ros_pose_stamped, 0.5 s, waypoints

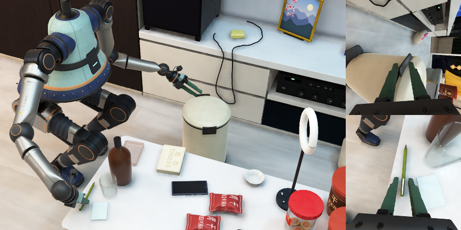R 343 -492 444, -8 50 -87, 99 15 0, 24. L 479 417 364, 84 13 -53, 53 7 85, 26. Camera 1120 -1350 1857, -31 69 -66, 92 40 -1
right_pose: {position: {x: 0.3430, y: -0.4915, z: 0.4437}, orientation: {x: -0.632, y: -0.730, z: -0.168, w: 0.198}}
right_gripper: {position: 0.0242}
left_pose: {position: {x: 0.4793, y: 0.4167, z: 0.3637}, orientation: {x: 0.573, y: 0.662, z: 0.368, w: 0.313}}
left_gripper: {position: 0.0260}

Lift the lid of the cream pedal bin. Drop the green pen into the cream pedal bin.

right_pose: {position: {x: 0.3425, y: -0.4883, z: 0.4382}, orientation: {x: -0.636, y: -0.728, z: -0.168, w: 0.195}}
right_gripper: {position: 0.0002}
left_pose: {position: {x: 0.4856, y: 0.4043, z: 0.4392}, orientation: {x: 0.660, y: 0.556, z: 0.425, w: 0.273}}
left_gripper: {position: 0.0190}
